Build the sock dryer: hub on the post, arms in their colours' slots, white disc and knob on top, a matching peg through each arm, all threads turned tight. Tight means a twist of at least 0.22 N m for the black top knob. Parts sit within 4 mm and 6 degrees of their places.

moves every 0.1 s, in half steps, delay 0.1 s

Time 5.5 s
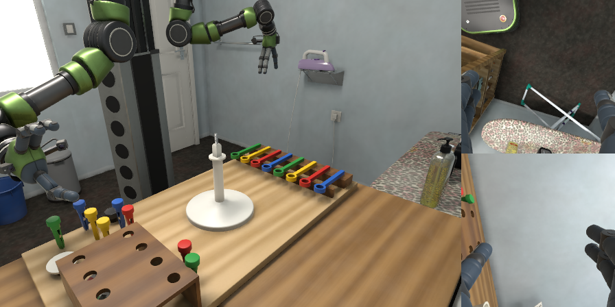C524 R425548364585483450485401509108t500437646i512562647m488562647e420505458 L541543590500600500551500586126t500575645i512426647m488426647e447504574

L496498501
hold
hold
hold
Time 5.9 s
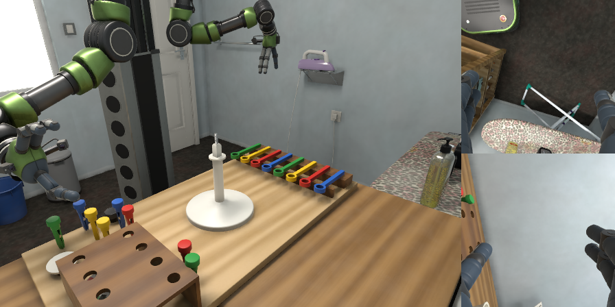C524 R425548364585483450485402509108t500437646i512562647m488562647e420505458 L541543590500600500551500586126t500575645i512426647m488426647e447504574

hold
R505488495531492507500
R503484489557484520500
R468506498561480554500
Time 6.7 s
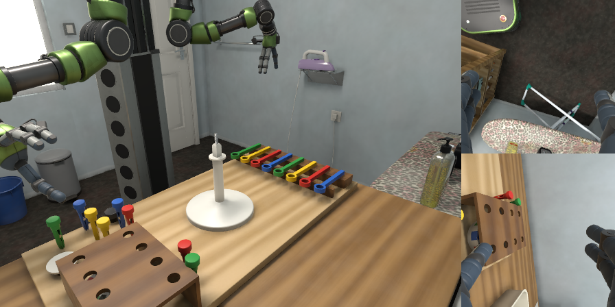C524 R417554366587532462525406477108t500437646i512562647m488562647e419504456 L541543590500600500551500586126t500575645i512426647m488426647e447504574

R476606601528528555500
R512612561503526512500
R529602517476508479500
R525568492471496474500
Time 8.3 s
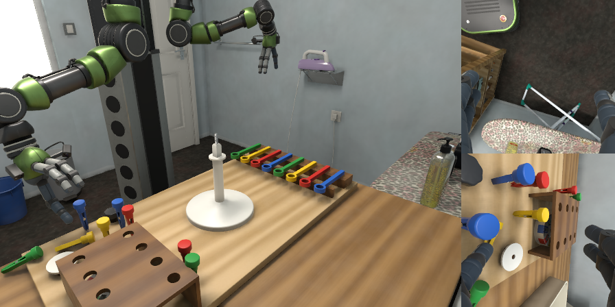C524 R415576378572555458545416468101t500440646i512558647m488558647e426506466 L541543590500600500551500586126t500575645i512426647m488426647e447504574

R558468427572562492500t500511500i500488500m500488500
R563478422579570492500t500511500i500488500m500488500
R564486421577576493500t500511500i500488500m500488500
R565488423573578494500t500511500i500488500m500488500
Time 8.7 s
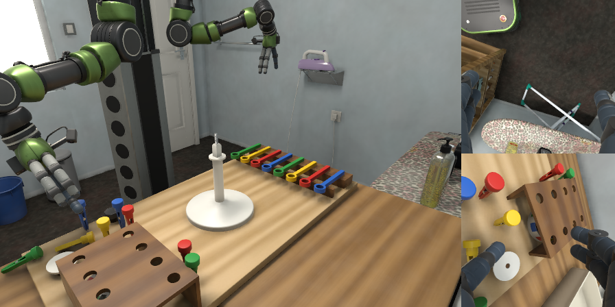C524 R423571368562567459526433430072t500455646i512543647m488543647e424505457 L541543590500600500551500586126t500575645i512426647m488426647e447504574

R567492431569582495500t500512500i500488500m500488500
R571492438565584496500t500512500i500488500m500488500
R573492448559588497500t500503499i500498500m500498500
R577492453555592498500t500512497i500491498m500491498
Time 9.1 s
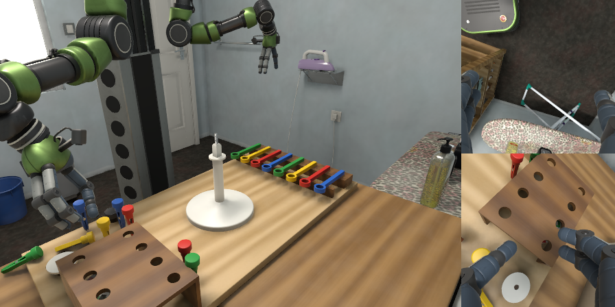C524 R434570356547581464486466407044t500468646i512529647m488529647e423502442 L541543590500600500551500586126t500575645i512426647m488426647e447504574

R581492461549596500500t500503500i500498500m500498500
R587492467546598501500t500511497i500491498m500491498
R593492476540600502500t500499501i500500501m500500501
R597494483535604501500t500506499i500496499m500496499
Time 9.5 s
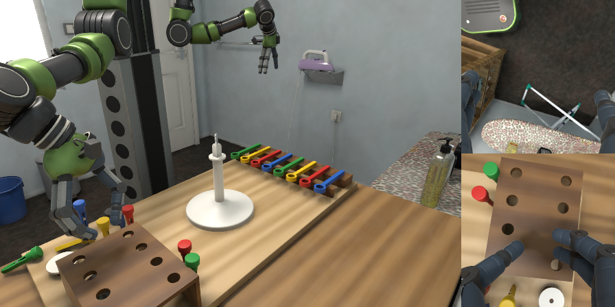C524 R446569348529591469440492420030t500476644i512523646m488523646e426499436 L541543590500600500551500586126t500575645i512426647m488426647e447504574

R601494491530606503500t500496502i500503501m500503501
R602496496526608506500t500497501i500502501m500502501
R605500498518608508500
R603508498515606509500
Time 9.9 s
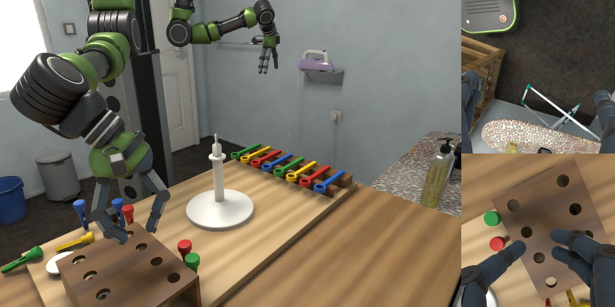C524 R462569346509597476406500466030t500476645i512523646m488523646e432500438 L541543590500600500551500586126t500575645i512426647m488426647e447504574

R595520500509596510500
R581534500504582509500
R556542500500558506500
R533546502497536503500
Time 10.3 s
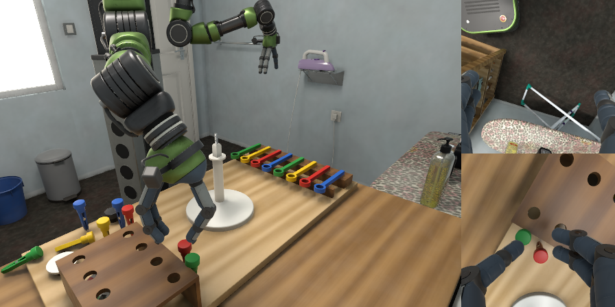C524 R477572345491598483402495520032t500475645i512524647m488524647e439500439 L541543590500600500551500586126t500575645i512426647m488426647e447504574

R513534503
hold
hold
R499500502500500500500
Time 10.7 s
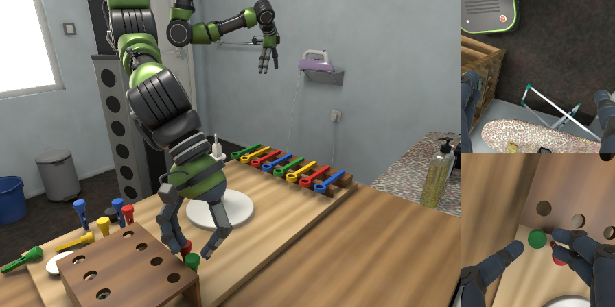C524 R481578345487598484407493535032t500475645i512524647m488524647e442500438 L541543590500600500551500586126t500575645i512426647m488426647e447504574

hold
hold
hold
hold
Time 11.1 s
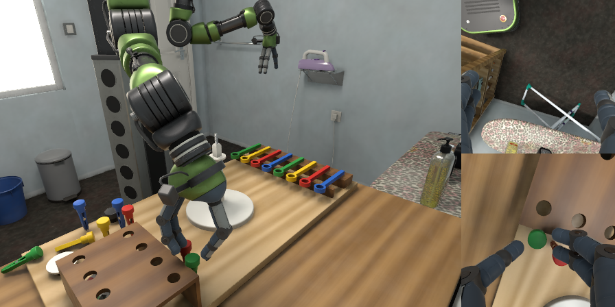C524 R481578345487598484407493535032t500475645i512524647m488524647e442499438 L541543590500600500551500586126t500575645i512426647m488426647e447504574

hold
R496496501
hold
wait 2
R498516499
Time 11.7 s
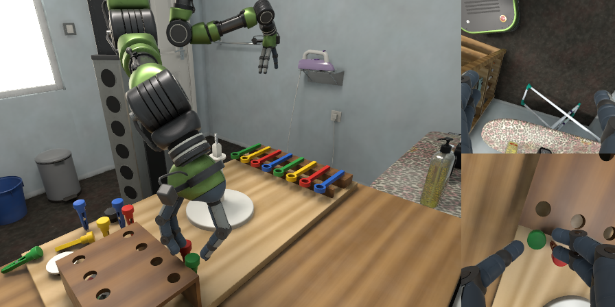C524 R481578345487598484407493535032t500475645i512524647m488524647e442499438 L541543590500600500551500586126t500575645i512426647m488426647e447504574

R497530495
R495530495
hold
R498506500
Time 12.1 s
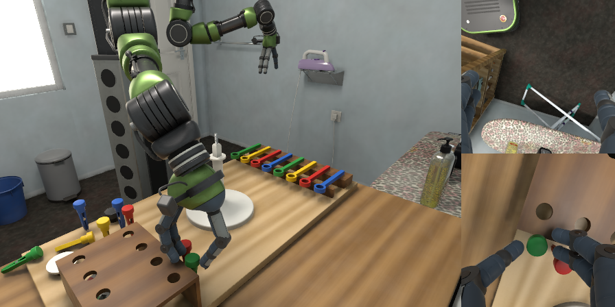C524 R481582344487598484407493535032t500475645i512524647m488524647e442499436 L541543590500600500551500586126t500575645i512426647m488426647e447504574

hold
hold
hold
Rt500508500i500491500m500491500
Rt500501500i500498500m500498500
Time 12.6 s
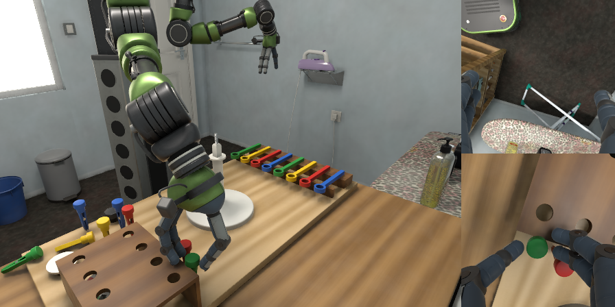C524 R481582344487598484407493535032t500475645i512524647m488524647e443498436 L541543590500600500551500586126t500575645i512426647m488426647e447504574

Rt500505499i500495499m500496499
Rt500509497i500492497m500493497
Rt500511496i500490497m500491497
Rt500507498i500494499m500493498
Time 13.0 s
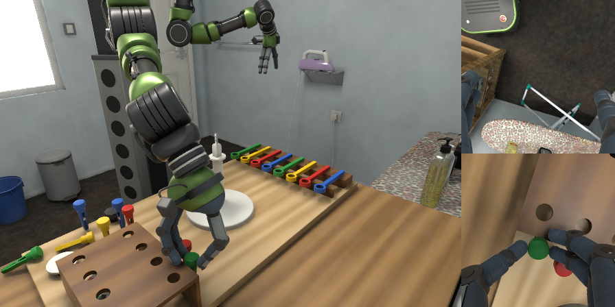C524 R481582344487598484407493535020t500481644i512519646m488518646e443498436 L541543590500600500551500586126t500575645i512426647m488426647e447504574

R499482504500496498500i500497500
R502456508500490498500m500492498
R507422519498472492500i500498500m500491498
R518390537496448485500t500506498i500497499
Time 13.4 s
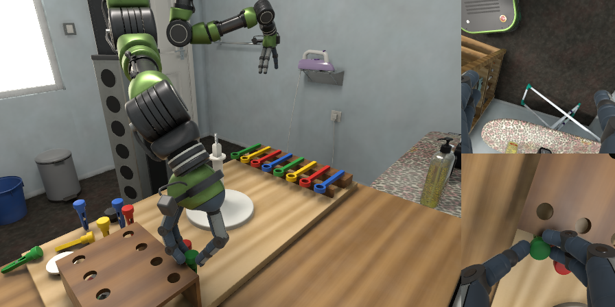C524 R481581344488598483406494533016t500483644i512513645m488519646e442499437 L541543590500600500551500586126t500575645i512426647m488426647e447504574

R521388542494464477500t500507498m500490497
R516408529493516473500
R500432498500550475500t500508498i500497499
R479446460506546482500m500490497
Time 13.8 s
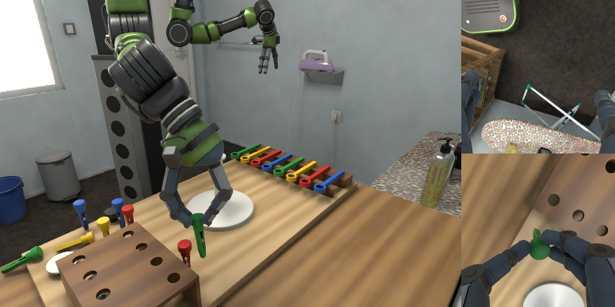C524 R484564349501598480402504518015t500483644i512512645m488518646e438502445 L541543590500600500551500586126t500575645i512426647m488426647e447504574

R458462441516518492500
R438488442525496502500
R441516453525488510500
R465534459511490520500
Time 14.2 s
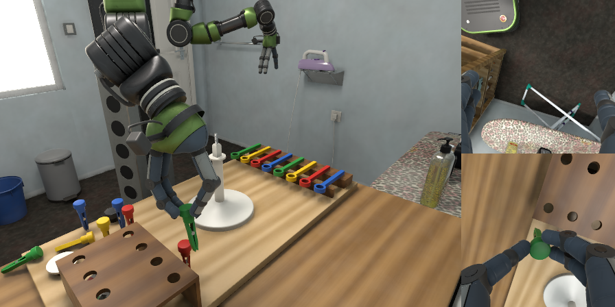C524 R479558342504599486407509535015t500484644i512512645m488518647e438500440 L541543590500600500551500586126t500575645i512426647m488426647e447504574

R490534470500494523500
R504522483
hold
hold
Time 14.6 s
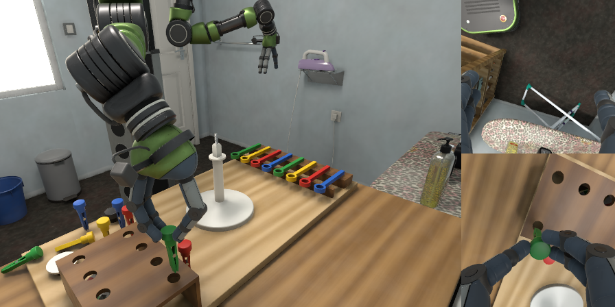C524 R475564337494599491405497531015t500484644i512512645m488518647e440496431 L541543590500600500551500586126t500575645i512426647m488426647e447504574

hold
hold
R496516499502500501500
R495534497503500503500
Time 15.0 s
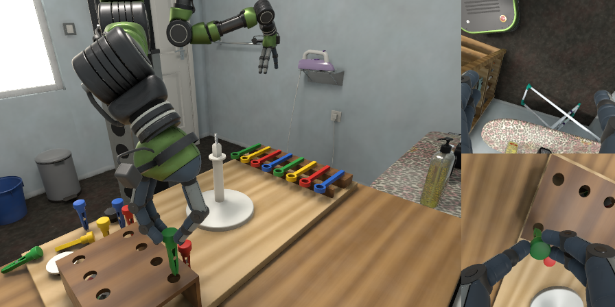C524 R475564336493599490405496531015t500484644i512512645m488518647e440496430 L541543590500600500551500586126t500575645i512426647m488426647e447504574

R497548497503500503500
R498556499503500503500
R498556500
R499556502
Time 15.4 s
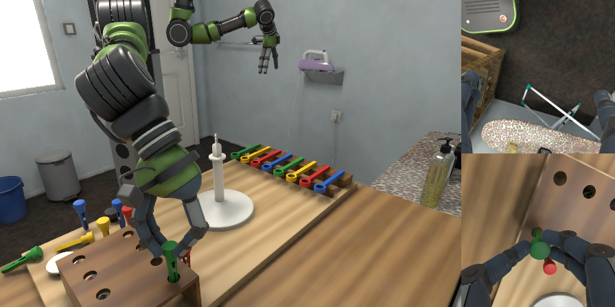C524 R475570335491599492405494531015t500484644i512512645m488518647e441494427 L541543590500600500551500586126t500575645i512426647m488426647e447504574

R499550502
R499540502
R499526502
hold
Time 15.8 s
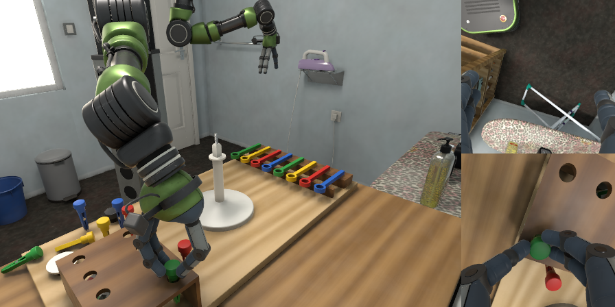C524 R475579335491599493405493531015t500484644i512512645m488518647e442492423 L541543590500600500551500586126t500575645i512426647m488426647e447504574

Rt500507498i500496499m500489497
hold
hold
hold
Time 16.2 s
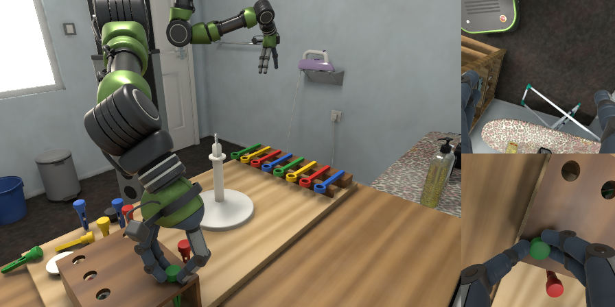C524 R475581335491599492405493531015t500483645i512512645m488518647e442492423 L541543590500600500551500586126t500575645i512426647m488426647e447504574

R499496504t500504498i500499499m500495498
Rt500501500i500501500m500501500
R499494504t500499500i500502500m500502500
R499494502t500497500i500503500m500502500
Rt500496500i500504500m500503500
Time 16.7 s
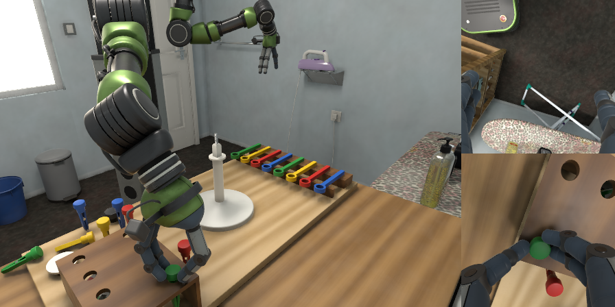C524 R475581336491599492405493531017t500482645i512513645m488520647e442492423 L541543590500600500551500586126t500575645i512426647m488426647e447504574

R497490503t500494500i500507501m500504500
R491474515500496500500i500508501
R479458530502488500500
R458458562504474499500i500504501
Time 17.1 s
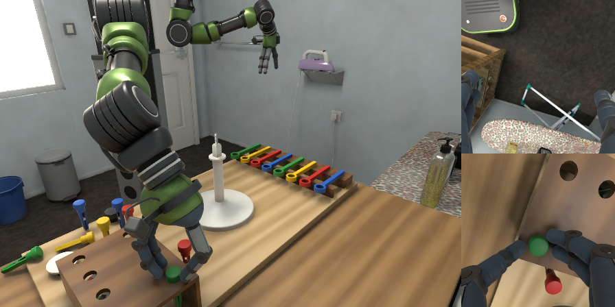C524 R475580336491599492405494531028t500476645i512519646m488523647e442493424 L541543590500600500551500586126t500575645i512426647m488426647e447504574

R437468591506462499500
R421482617508452500500
R412492630510444499500i500501500
R407498637510440499500
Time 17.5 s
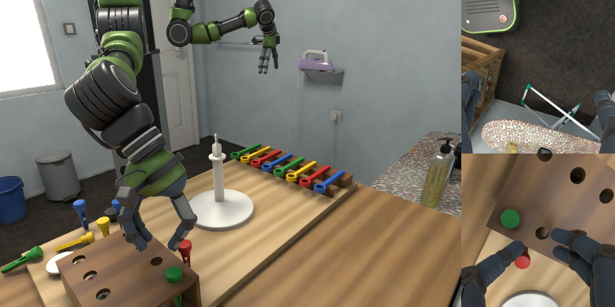C524 R466574348493599493401493514031t500475645i512523646m488524647e436500437 L541543590500600500551500586126t500575645i512426647m488426647e447504574

R405502638510440498500
R410504633510442498500
R418510622510448498500
R433520600508458498500
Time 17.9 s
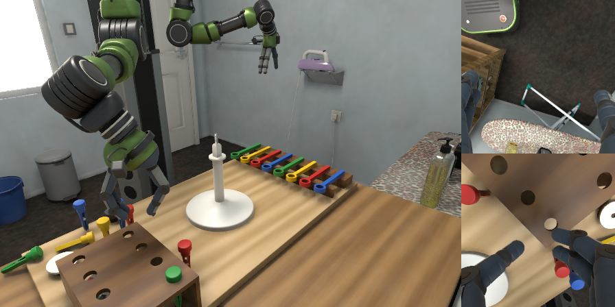C524 R452574369495600496402494481032t500475645i512524646m488524647e431505453 L541543590500600500551500586126t500575645i512426647m488426647e447504574

R449528575506468499500
R468524545504480499500
R483514523
hold
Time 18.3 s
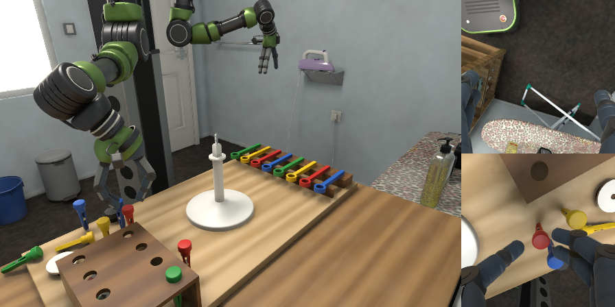C524 R443578383497600498408497461032t500475645i512524646m488524647e429506462 L541543590500600500551500586126t500575645i512426647m488426647e447504574

hold
hold
hold
R498518500
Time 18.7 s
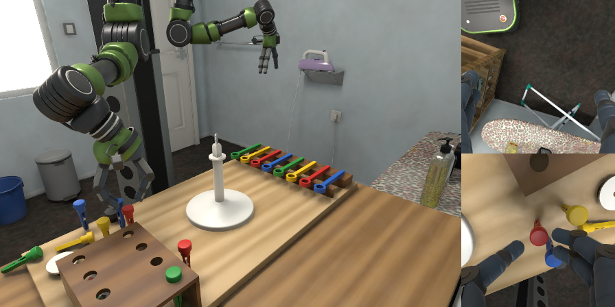C524 R442578384497600499409497460032t500475645i512524646m488524647e429506462 L541543590500600500551500586126t500575645i512426647m488426647e447504574

R498536500
R498536500
hold
hold
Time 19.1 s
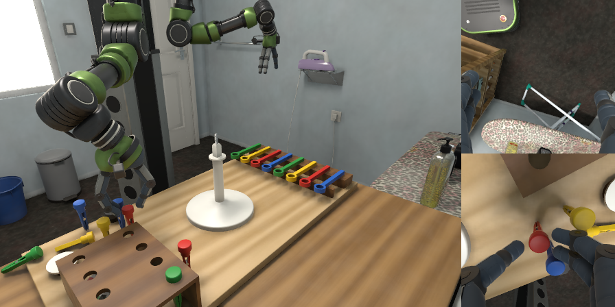C524 R442583384497600499409497460032t500475645i512524646m488524647e429506461 L541543590500600500551500586126t500575645i512426647m488426647e447504574

hold
hold
Rt500503500i500496500m500495499
Rt500511500i500489500m500488499
Rt500501500i500499500m500498499
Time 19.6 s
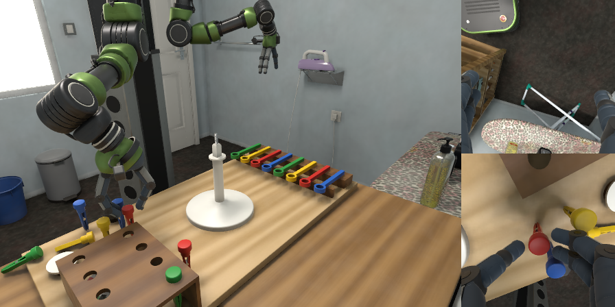C524 R442584384497600499409497460028t500477645i512522646m488522647e429506461 L541543590500600500551500586126t500575645i512426647m488426647e447504574

Rt500504499i500496499m500495499
Rt500501500i500499500m500499500
Rt500506499i500495499m500496499
Rt500509497i500493498m500494498
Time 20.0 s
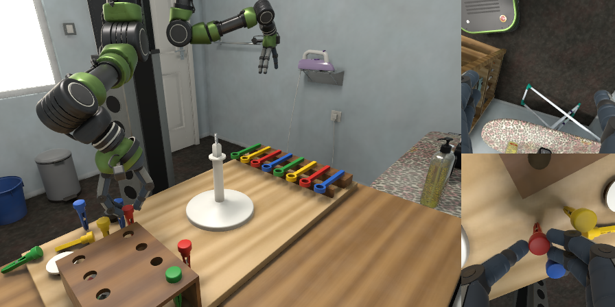C524 R442584384497600499409497460019t500481645i512518646m488517646e429506461 L541543590500600500551500586126t500575645i512426647m488426647e447504574

Rt500510496i500491497m500492497
R500494502t500509497
R500468500
R503436495m500493498
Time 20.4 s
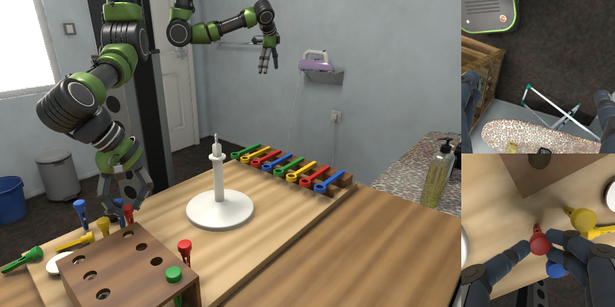C524 R442583384497600499409497460016t500484644i512517646m488516646e429506461 L541543590500600500551500586126t500575645i512426647m488426647e447504574

R513400480500502500500
R525382462
R544390431500506500500
R560414404500508500500
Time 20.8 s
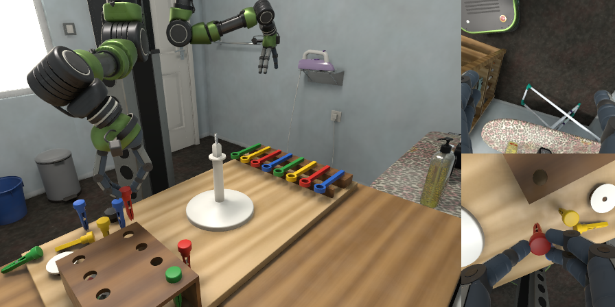C524 R444568380497600498408496460016t500483644i512517646m488516646e429506461 L541543590500600500551500586126t500575645i512426647m488426647e447504574

R573448384500510500500
R579476374500510500500
R580494378500510500500
R574504388498508500500
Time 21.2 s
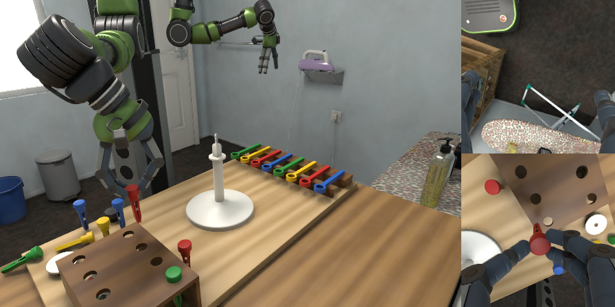C524 R456560361496600499406496465016t500483644i512517646m488516646e432502444 L541543590500600500551500586126t500575645i512426647m488426647e447504574

R560514410498508499500
R543522435
R524520463
hold
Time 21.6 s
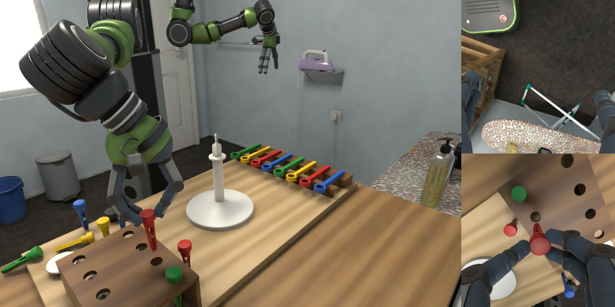C524 R466563347496600499405496469016t500483644i512517646m488516646e436495428 L541543590500600500551500586126t500575645i512426647m488426647e447504574

hold
hold
hold
R499522502499500502500
R499548502497500505500
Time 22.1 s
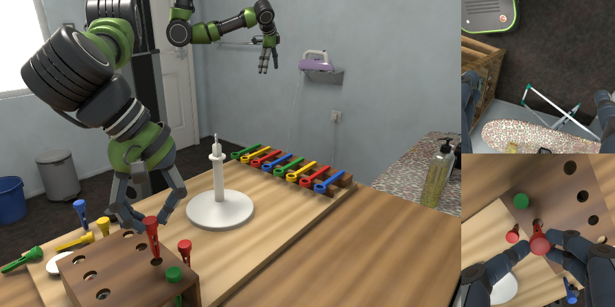C524 R466564345497600498405496469016t500483644i512517646m488516646e437494425 L541543590500600500551500586126t500575645i512426647m488426647e447504574

R499568504
R499574504499500504500
R499568502
R499558502
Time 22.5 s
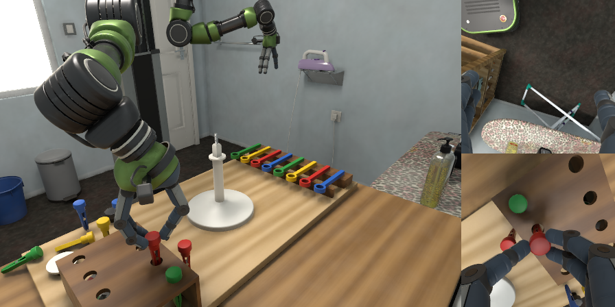C524 R466573345494600498405494469016t500483644i512517646m488516646e438493423 L541543590500600500551500586126t500575645i512426647m488426647e447504574

R499536502
hold
hold
hold
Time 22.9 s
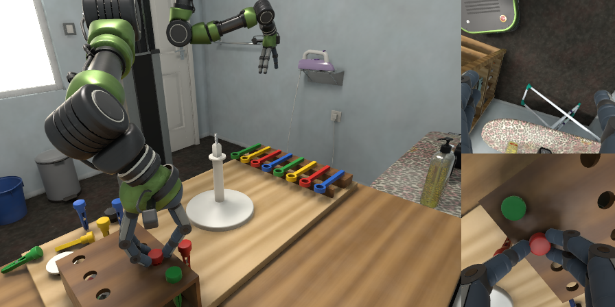C524 R466581345494600498405493469016t500483644i512517646m488516646e439490420 L541543590500600500551500586126t500575645i512426647m488426647e447504574

R499498502
hold
Rt500504499i500496499m500497499
Rt500499500i500499500m500499500
R499494502t500499500i500502500m500502500
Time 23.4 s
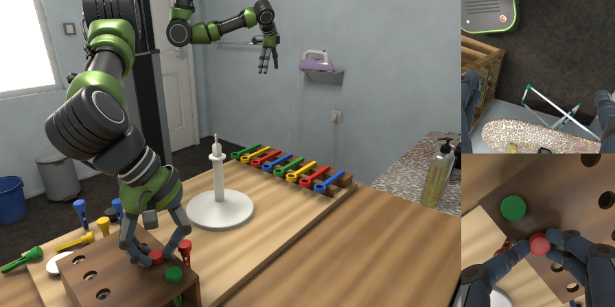C524 R466581345494600498405493469017t500483645i512517646m488516646e439490420 L541543590500600500551500586126t500575645i512426647m488426647e447504574

Rt500498500i500503500m500503500
R499494502t500497500i500504500m500504500
R499494502t500495500i500505500m500506500
R493484506t500495500
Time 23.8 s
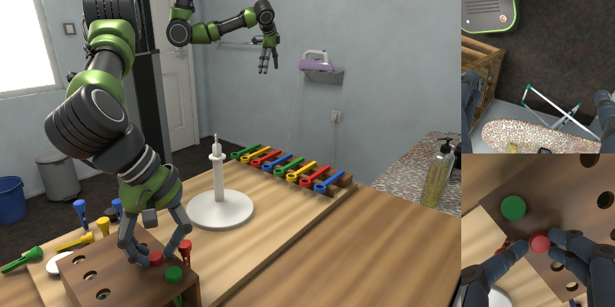C524 R466580345494600498405493469023t500480645i512520646m488519646e439491420 L541543590500600500551500586126t500575645i512426647m488426647e447504574

R483464515
R461456533500500498500
R434462558i500501500
R407476582501500498500
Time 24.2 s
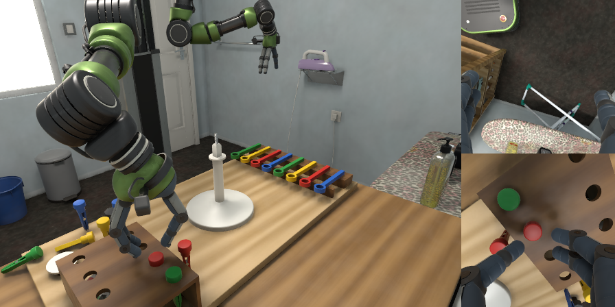C524 R463576348494600497405494469031t500476645i512523646m488523646e437493424 L541543590500600500551500586126t500575645i512426647m488426647e447504574

R389490597
R381498601501500498500
R385506598501500498500
R400514586
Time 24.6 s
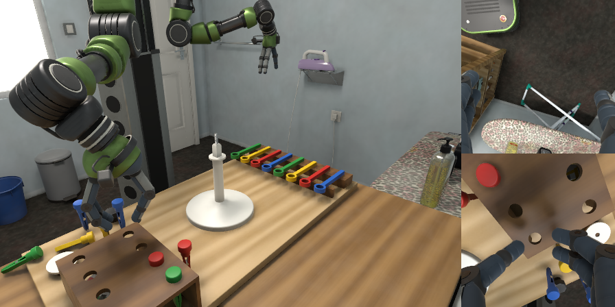C524 R446574362496600498405495469031t500476645i512524647m488523646e430501441 L541543590500600500551500586126t500575645i512426647m488426647e447504574

R422526567502500500500
R448528546t500499501m500501501
hold
hold
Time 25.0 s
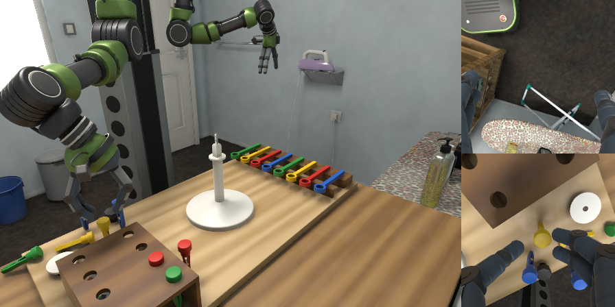C524 R434578373497600498405496469032t500475645i512524647m488524647e427504452 L541543590500600500551500586126t500575645i512426647m488426647e447504574

hold
R499500502
hold
R499502502
R498518500
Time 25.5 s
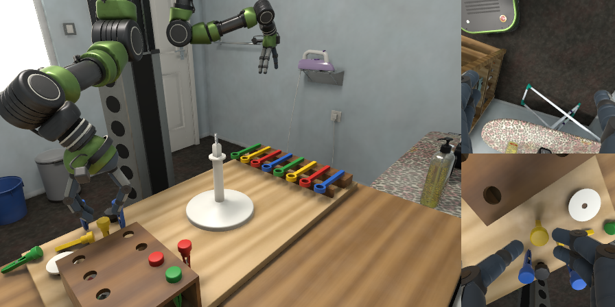C524 R433578373496600499405496469033t500474646i512524647m488524647e427504453 L541543590500600500551500586126t500575645i512426647m488426647e447504574

R498534500
R498532500
R498520500
hold
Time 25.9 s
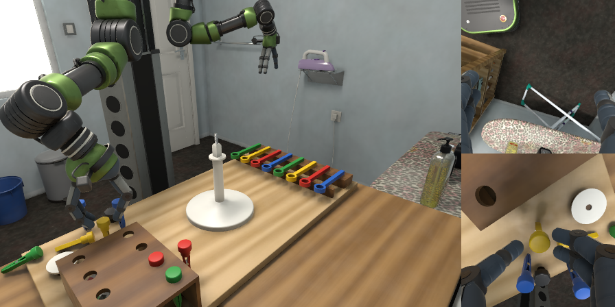C524 R433583373496600499405496469033t500474646i512524647m488524647e427504451 L541543590500600500551500586126t500575645i512426647m488426647e447504574

hold
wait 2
Rt500509500i500492500m500491500
Rt500503499i500499500m500498499
Rt500506498i500496499m500495498
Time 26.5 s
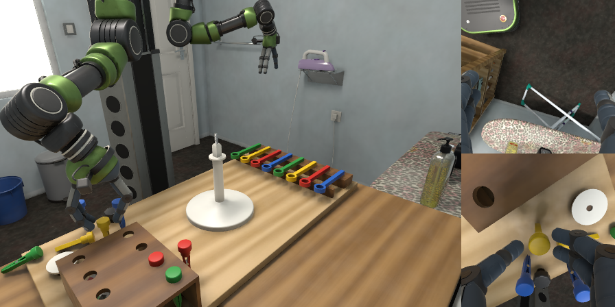C524 R433584373496600499405496469030t500476646i512523647m488523647e427504451 L541543590500600500551500586126t500575645i512426647m488426647e447504574

Rt500506500i500495500m500494500
Rt500504500i500496500m500496500
Rt500503501i500496501m500497501
Rt500502499i500499499m500499499
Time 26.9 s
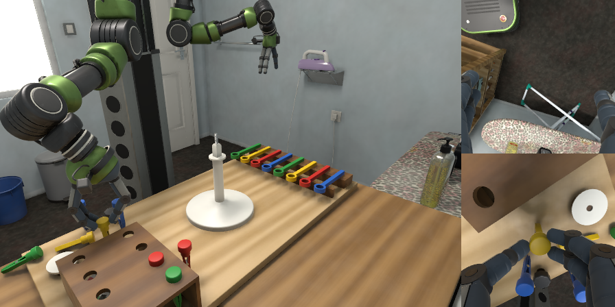C524 R433583373496600499405496469018t500482646i512518647m488517647e427504451 L541543590500600500551500586126t500575645i512426647m488426647e447504574

Rt500506497i500496498m500496498
Rt500510495i500493497m500493497
hold
R500476500t500509497i500492498m500492498
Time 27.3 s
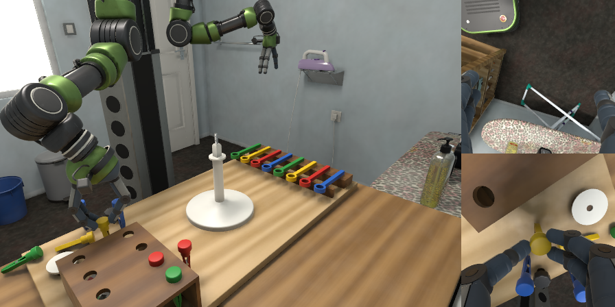C524 R433584373496600499405496469016t500484644i512518646m488517646e427504451 L541543590500600500551500586126t500575645i512426647m488426647e447504574

R503436497
R519394487i500492497
R542364471t500508497
R575376446
